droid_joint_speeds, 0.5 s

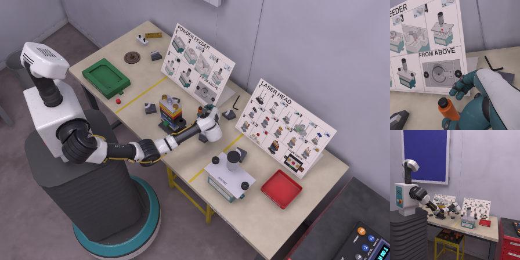R joints 40 0 63 56 -72 1, 616 -31 75, -22 79 -57, 96 27 0, 40, tips 15 19 124, 23 74 126, 6 74 126, -10 40 66, -22 39 60. Torso joints 390. Base. Camera 80 -939 1503, 26 48 -84, 88 -48 0

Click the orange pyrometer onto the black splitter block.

[-0.02, -0.04, -0.03, -0.02, 0.04, -0.03, 0.58, 0.000, 0.000, 0.000, 0.000, 0.000, 0.000, 0.000, 0.000, 0.000, 0.000, 0.000, 0.000, 0.000, 0.000, 0.000, 0.000, 0.000, 0.000, 0.000]
